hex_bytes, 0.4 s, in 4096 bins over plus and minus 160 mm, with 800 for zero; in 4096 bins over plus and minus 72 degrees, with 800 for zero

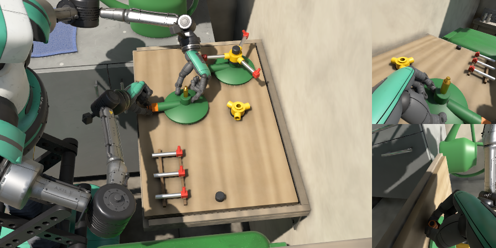R -103 1156 928, 63 77 6, -9 -1 100, 1, tips 17 33 123, 17 53 125, 7 45 63, -10 43 56, -21 41 51. L 15 1135 961, -40 70 -60, -83 1 56, 27, tips 15 -14 124, 18 -69 124, 6 -44 75, -10 -40 66, -22 -39 60. Base. Camera 1191, 1 80 60, 100 -1 0

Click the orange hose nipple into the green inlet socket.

84B8047C6800800800FFF80E8058088008008008008008008008008008008008007C4766785800800800C8E8008008007F5798834800800800800800800800800800800800800
